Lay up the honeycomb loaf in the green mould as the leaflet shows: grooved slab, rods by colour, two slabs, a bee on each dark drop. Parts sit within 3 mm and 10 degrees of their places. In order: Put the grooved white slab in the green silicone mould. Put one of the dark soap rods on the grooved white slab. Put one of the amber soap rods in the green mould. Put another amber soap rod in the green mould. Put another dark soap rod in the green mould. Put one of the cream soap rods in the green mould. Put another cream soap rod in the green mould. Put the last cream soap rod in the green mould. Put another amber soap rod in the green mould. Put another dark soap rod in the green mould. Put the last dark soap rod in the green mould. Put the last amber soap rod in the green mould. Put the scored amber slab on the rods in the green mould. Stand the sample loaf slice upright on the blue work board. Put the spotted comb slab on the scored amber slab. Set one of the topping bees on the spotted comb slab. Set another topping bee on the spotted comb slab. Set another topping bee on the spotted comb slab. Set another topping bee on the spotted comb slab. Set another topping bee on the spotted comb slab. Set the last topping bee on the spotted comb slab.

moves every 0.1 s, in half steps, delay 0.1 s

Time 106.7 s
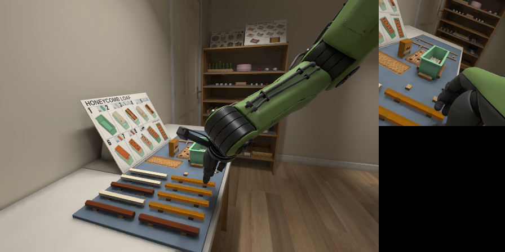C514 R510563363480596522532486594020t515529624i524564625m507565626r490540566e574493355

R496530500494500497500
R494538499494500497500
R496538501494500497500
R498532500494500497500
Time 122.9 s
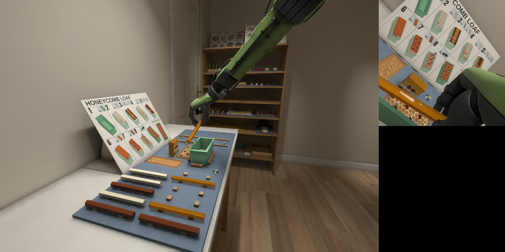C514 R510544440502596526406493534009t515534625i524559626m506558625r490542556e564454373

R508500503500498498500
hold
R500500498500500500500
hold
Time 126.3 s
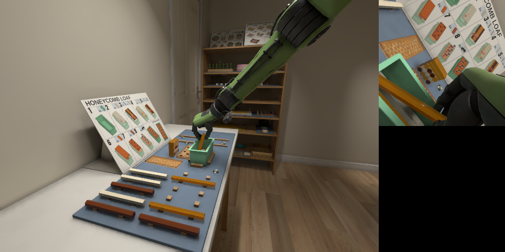C514 R513559437507590544404495527011t514533625i523559626m506559626r490543556e564468366

R500500498t500497500i500504500m500504500
Rt500496500i500504500m500505500r500499502
Rt500498500r500498506
Rr500497507
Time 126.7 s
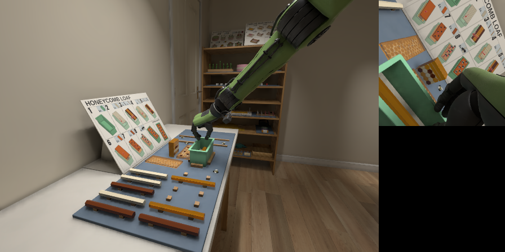C514 R512559436507590544404495527018t514530625i523563626m506563626r490543556e564468366

Rt501501500i501501500m500500499r500498506
Rr500499504
Rr500500503
hold
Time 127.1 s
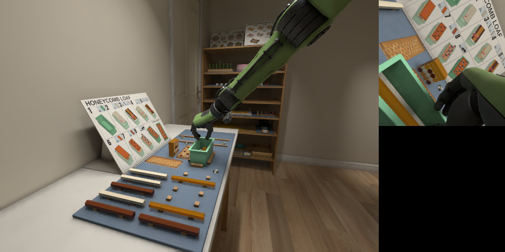C514 R512559436507590544404495527020t515529625i524565626m506564625r490540565e564468366

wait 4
R502500500
hold
hold
R500500498
R500498498
R500486500498500498500
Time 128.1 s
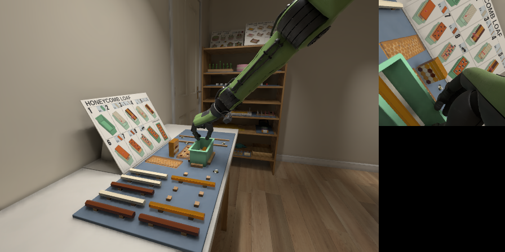C514 R513559436507590544404495527020t515530625i524565626m506564625r490540566e564469366

R496472501
R476468495498506502500
R456472484499516508500
R435480470500530516500
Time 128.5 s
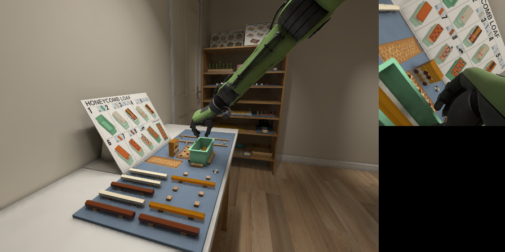C514 R511555436508590542404495528020t515530625i524565626m506564625r490540566e565463370

R427492459501540522500
R428500451501546524500
R436504448501548522500
R443502440500550520500
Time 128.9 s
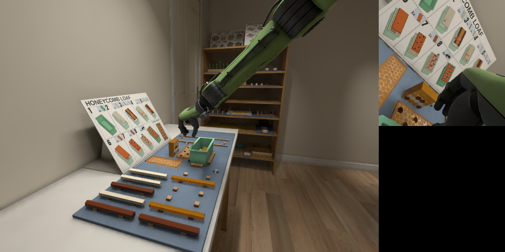C514 R497553428506591540417483553020t515530625i524565626m506564625r490540566e562464369

R448500435498550518500
R450496429496552514500
R453492426495552511500
R456488420493552511500
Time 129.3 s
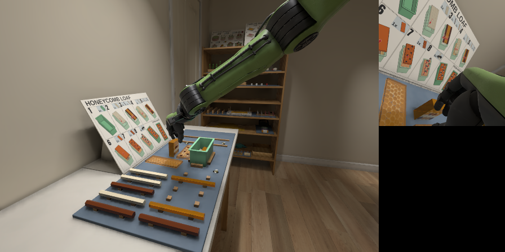C514 R485553414509593536445474579020t515530625i524565626m506564625r490540566e555473361

R460482418491552509500
R463478413489550507500
R465474409487550504500
R467470407485550504500
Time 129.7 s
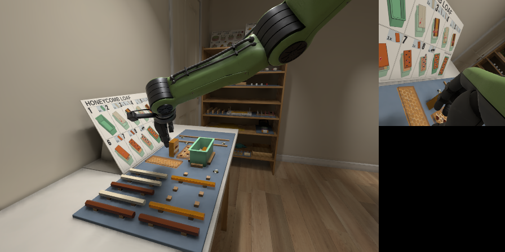C514 R477550396513596525480478596020t515530625i524565626m506564625r490540566e544479351

R469466407486548502500
R475466412488544500500
R480468421488538500500
R484472437490530499500
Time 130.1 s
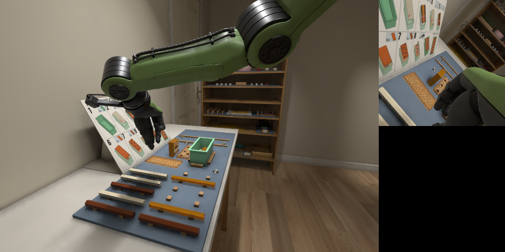C514 R471543376517598510515488598020t515530625i524565626m506564625r490540566e531481339

R488478454492520499500
R495488475496510500500
hold
hold
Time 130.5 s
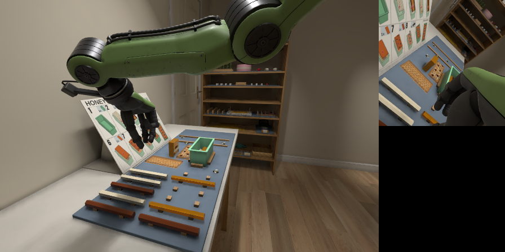C514 R468539365519598502531492595020t515530625i524565626m506564625r490540566e525480334

hold
R500500500
hold
R500508500e498508500
R500522500e498524500
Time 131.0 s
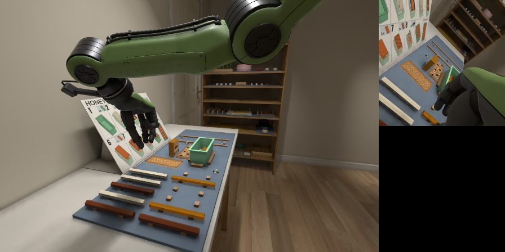C514 R468539365519598502531493595020t515530625i524565626m506564625r490540566e525480334

R500538500e498538500
R500550500e498544498
R500552500e499544496
R500546498e498542498
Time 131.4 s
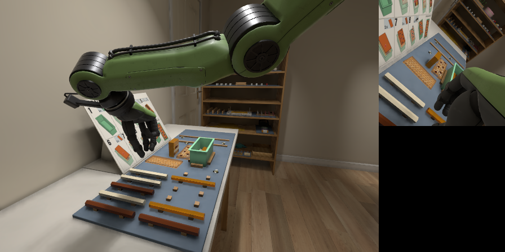C514 R468546365518598501531493595020t515530625i524565626m506564625r490540566e525486333

R500542498e498542500
R500540500e500542500
R500542500e500542500
R500542500e498542500
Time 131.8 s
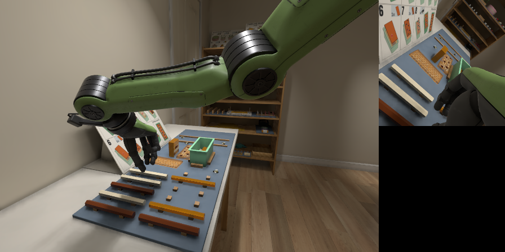C514 R468556365518598501531493595020t515530625i524565626m506564625r490540566e525496333

R500538500e500542500
R500524500e500534504
Re500516502
hold
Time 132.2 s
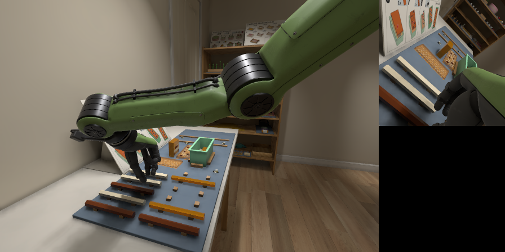C514 R468564365519598502531493595020t515530625i524565626m506564625r490540566e525504334

hold
hold
hold
R498516502500502502500
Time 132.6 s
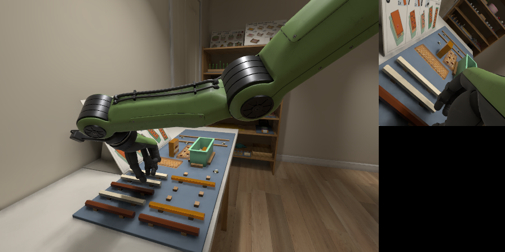C514 R468564365519598502531493595020t515530625i524565626m506564625r490540566e525504334

R498532504498502504500
R498540504497502506500
R500538502
R500534500498500504500
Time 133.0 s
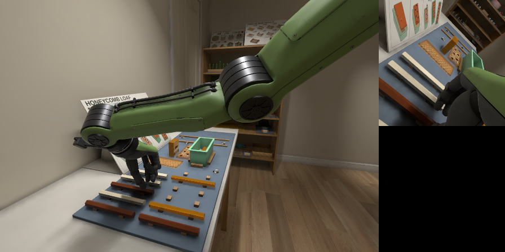C514 R468570366516599500532495595020t515530625i524565626m506564625r490540566e524505332

R500526500
R500520500500500502500
R500516500500500502500
hold
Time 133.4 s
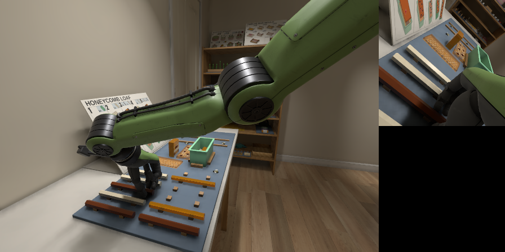C514 R468575366514599498532497595020t515530625i524565626m506564625r490540566e523505330

hold
hold
Rt500506500i500494500m500496501
hold
Rt500506499i500493499m500495500
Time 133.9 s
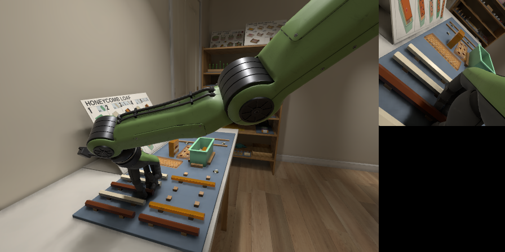C514 R468576366513599498532498595015t515532625i524562626m506563626r490540566e523505330

Rt500502499i500497499m500494499
Rm500499499
Rt500507498i499496499m500498499
Rt501513496i499494498m500496498r500500497
Rt501516496i498492498m500494498
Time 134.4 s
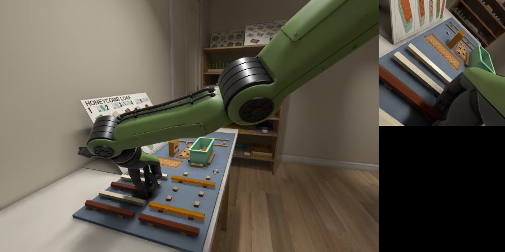C514 R468576366513599498532498595011t515533624i524559626m506560625r490540566e523505330

Rt501514496r500500497
Rm499493497r500500497
hold
Rr500500497
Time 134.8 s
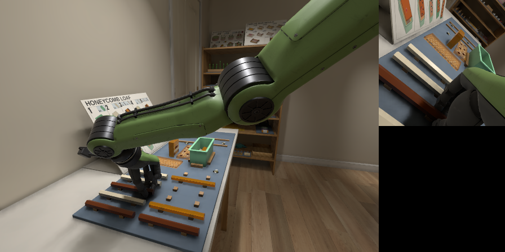C514 R468576366513599498532498595009t515535625i524559626m506560626r490540562e523505330

hold
R500496498t502513496i499492497r500501497
R500484498e502486500
R500466500e502470502
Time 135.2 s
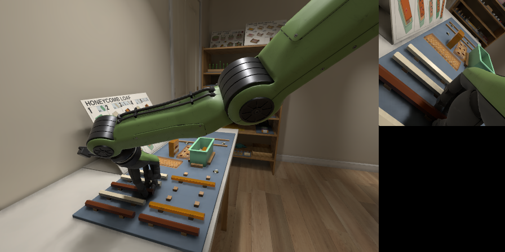C514 R468576365514599498532497595009t515535625i524559626m506560625r490541558e523505330

R500450500m500494497r500501498e502458502
R502446500e502456502
R502448500e502454502
R502456500e500456500
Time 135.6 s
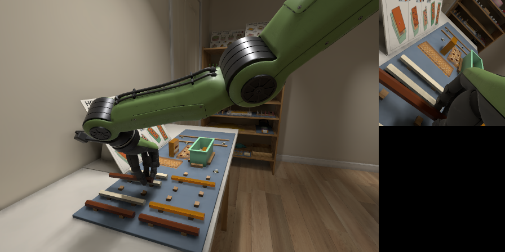C514 R468565366514599499532497595009t515535625i524559626m506559625r490542556e523497331

R500468500e499456496
R500484498e499474496
hold
hold
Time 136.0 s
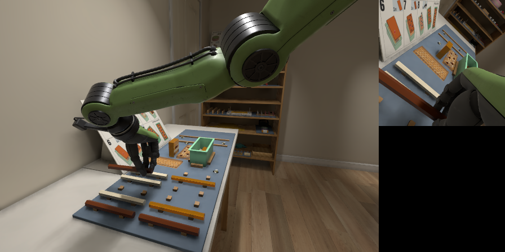C514 R468560365514599498532497595009t515535625i524559626m506559625r490542556e523489330

hold
hold
R505502521504492502500
R514506546510484503500
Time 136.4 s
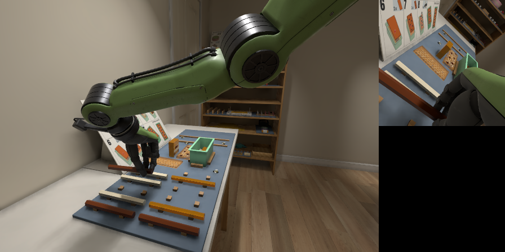C514 R468560366513599498531497595009t515535625i524559626m506559625r490542556e523489330

R524510569514474504500
R530510584518468504500
R536508597520462504500
R538504599520456502500
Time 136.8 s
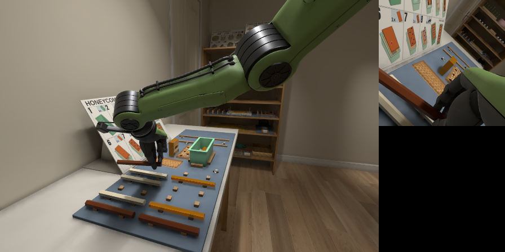C514 R473562382510599511512487598009t515535625i524559626m506559625r490542556e533491339

R542498600520452500500
R544492598520452499500
R544486596519450496500
R545482594515448494500
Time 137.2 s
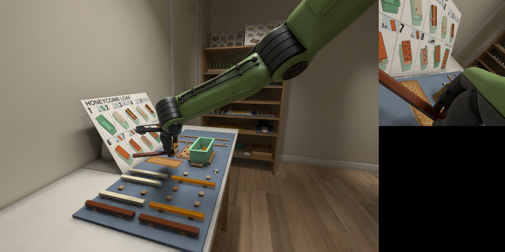C514 R481561404503596528478473594009t515535625i524559626m506559625r490542556e548487354

R543476590513448490500
R543472588510448487500
R542468584504448484500
R543466578500448482500
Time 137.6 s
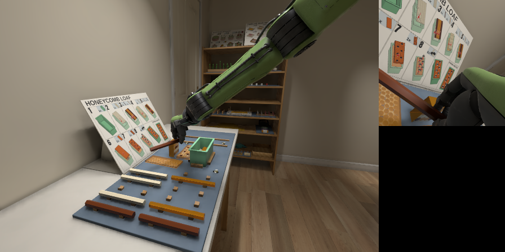C514 R489556424498593536442469575009t515535625i524559626m506559625r490542556e559474367

R546468568497450477500
R551470561495452475500
R557476547493456473500
R560482534493460475500
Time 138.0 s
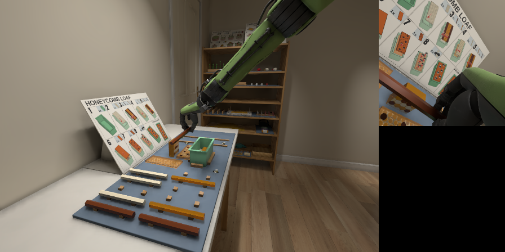C514 R500550439501594534415483549009t515535625i524559626m506559625r490542556e561461374

R556490521495468479500
R545494512498476484500
R526498503499488490500
hold
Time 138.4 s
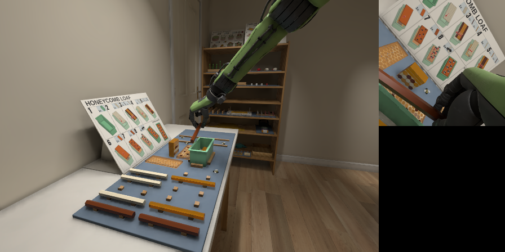C514 R510548443508594533405497530009t515535625i524559626m506559625r490542556e562457375

hold
R500500498500500500500i498492497m500495498r500501500
hold
hold
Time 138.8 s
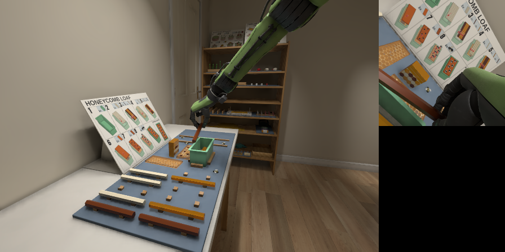C514 R511548443508594532404498530009t515535625i524559626m506560625r490543556e562457375

R501508494504502499500
R499518490508504497500
R500522488513504496500
R497520490515502496500
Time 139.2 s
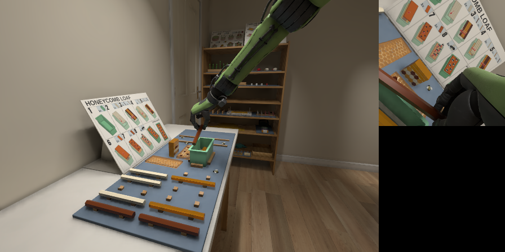C514 R511550442510593536405498531009t515535625i524559626m506560625r490543556e563457375

R497520492517500496500
R497520492515500496500
R497518492513500496500
R497516490513500494500
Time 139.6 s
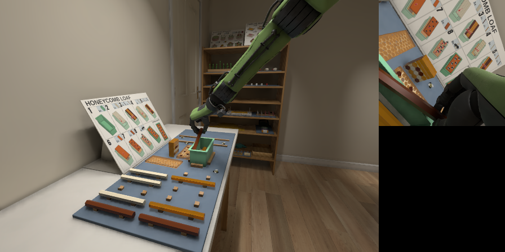C514 R511554441513588546405497531009t515535625i524559626m506560625r490543556e564461374

R497514492511500495500
R497512494508500497500
hold
Rt503514495
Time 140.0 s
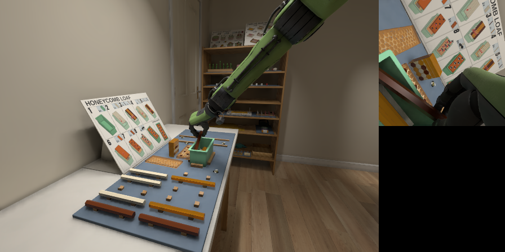C514 R510557439516584552405498531009t515535625i524559626m506560625r490543556e565465373

hold
hold
hold
R500502500502500500500
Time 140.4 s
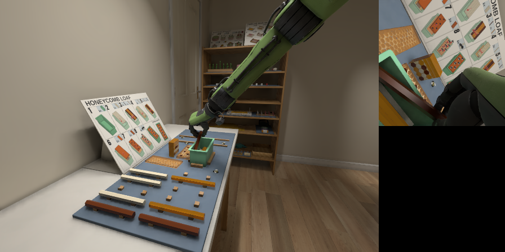C514 R510557439516584553405498531009t515535624i524559626m506560625r490543556e565465373

R500502500502500498500
R498502498504500499500
R498502498504500499500
R499504496504502499500
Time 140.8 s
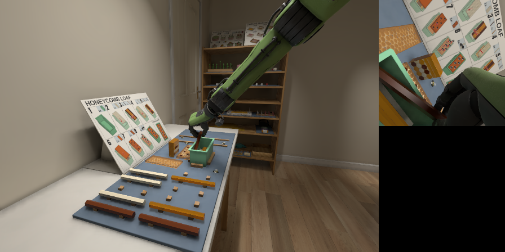C514 R510558439517582554405498531009t515535624i524559626m506560625r490543556e565466372

R499504496
R499504496502500498500
R499504496504500497500
R499502494504500497500
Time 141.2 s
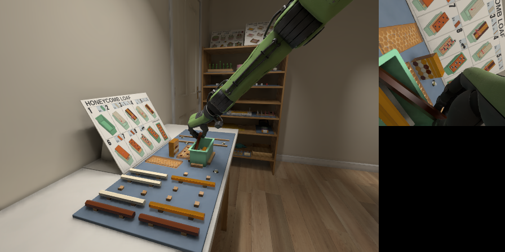C514 R510558439518581556405499532009t515535624i524559626m506560625r490543556e565467372

R497502494504500497500
R497500494
R499500494502500498500
hold
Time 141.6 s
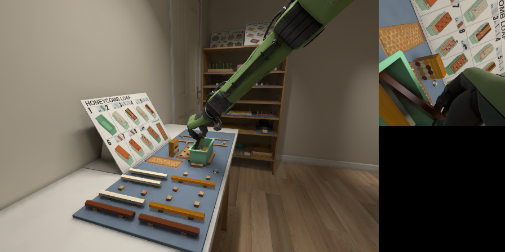C514 R509559438520579558405500532009t515535624i524559626m506560625r490543556e564468371

R500500498
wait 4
R500500496
hold
hold
hold
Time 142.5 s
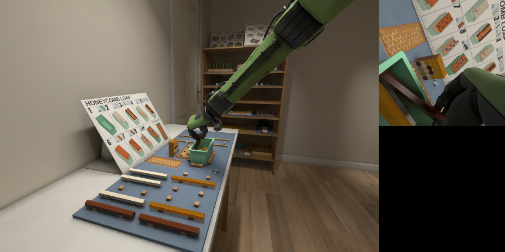C514 R509559437520578559405500532009t515535624i524559626m506560625r490543556e565468371

Rt501507498i499496499m500498499
Rt501500500i500499500m500499500
Rt500499500i500502500m500502500
Rt500498500i500503500m500503500
Rt500497500i500504500m500504500
Rt500497500i500504500m500503500
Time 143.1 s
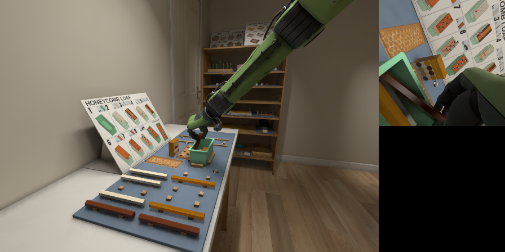C514 R509559437520579558405500532014t515533625i524561626m506562625r490543556e565468371

hold
Rt500498500r500499503
Rr500498506
Rr500497507
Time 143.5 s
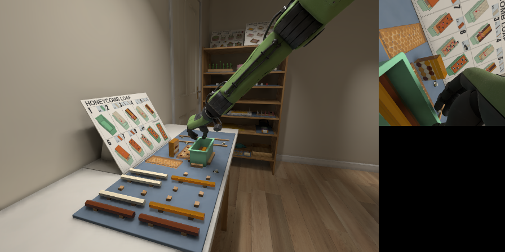C514 R509559437520579559405500532020t515530625i524565626m506564625r490542558e565468371

Ri500499500r500499505
Rr500500504
Rr500500503
hold
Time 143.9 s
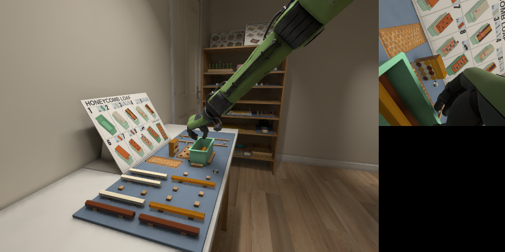C514 R509559437520579559405500532020t515529625i524564626m506564625r490540565e565468371

hold
R500486500t500493500i500508500m500508500
R500472502t500490500i500510500m500510500
R494464503493498505500
R488464502485498510500
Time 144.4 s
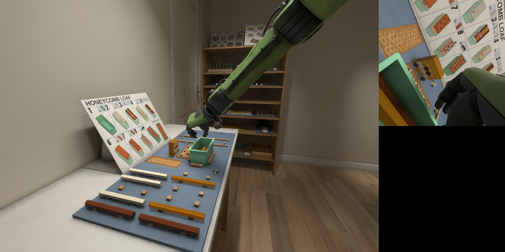C514 R509556437520578559405500532032t514524625i524570626m506571625r490540566e564464373

R481464506472496513500
R479464509464496514500
R481460510460496513500
R485454506458498511500
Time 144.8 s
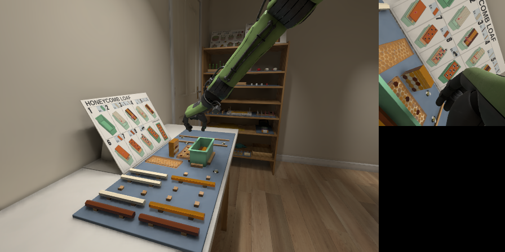C514 R505549438512589544405498530040t514519625i524574626m506574625r490540566e560454376

R490446503459498509500
R492442499459498509500
R495440493461500507500
R497442490465502506500
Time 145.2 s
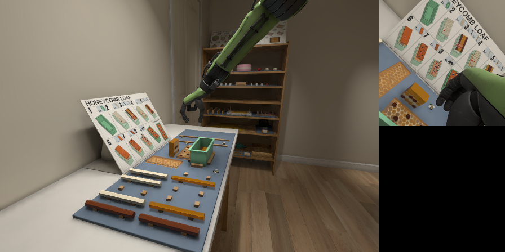C514 R502539438505599515404500528040t514519625i524574626m506574625r490540566e556450376

R499450490473502505500
R499460490479500503500
R501478494
R502492498496500500500
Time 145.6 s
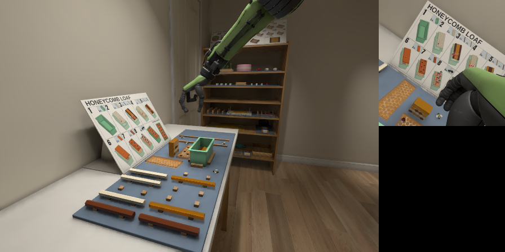C514 R501528435502600494404504529040t514519625i524574626m506574625r490540566e554449376

R502500498
hold
hold
R500508500e500508500
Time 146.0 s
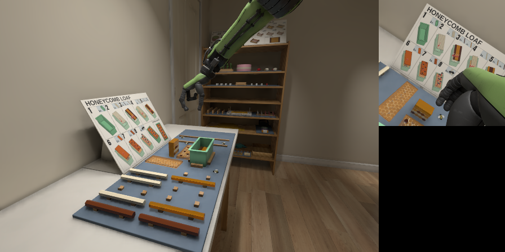C514 R502527435502600492404504529040t514519625i524574626m506574625r490540566e554449376

R500520500e500520500
R500536500e500536500
R500548500e502544500
R500556500e504550500
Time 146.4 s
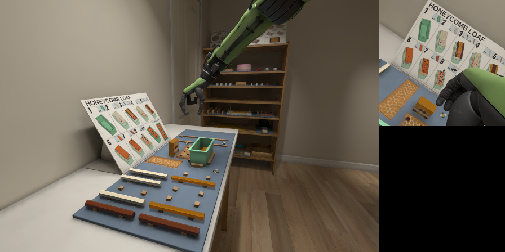C514 R502533435502600492404504529040t514519625i524574626m506574625r490540566e554453376

R500556502e504548500
R500552502e502548500
R498548500e500546500
R498546502e500544500
